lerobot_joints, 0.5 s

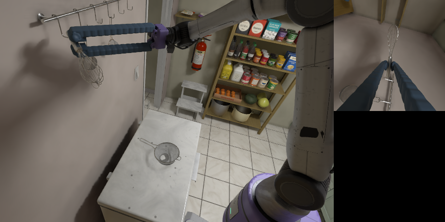R joints 18 22 103 98 79 -43, 848 149 883, 53 85 1, -12 7 99, 19. Torso joints 407. Camera 377 520 1112, 28 -70 -66, -88 -46 12
{"j1.pos": 18.4, "j2.pos": 21.8, "j3.pos": 102.7, "j4.pos": 98.2, "j5.pos": 79.3, "j6.pos": -43.2, "grip.pos": 10, "t1.pos": 406.6}

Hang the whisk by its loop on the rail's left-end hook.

{"j1.pos": 18.5, "j2.pos": 22.6, "j3.pos": 103.1, "j4.pos": 98.3, "j5.pos": 80.0, "j6.pos": -46.6, "grip.pos": 0, "t1.pos": 406.6}
